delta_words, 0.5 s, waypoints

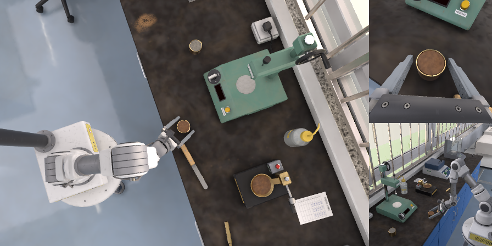R -6 1209 127, 55 61 57, 72 0 -69, 78. Camera 1232, -1 99 12, 100 1 0

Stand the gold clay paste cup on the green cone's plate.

R left 1 close 43
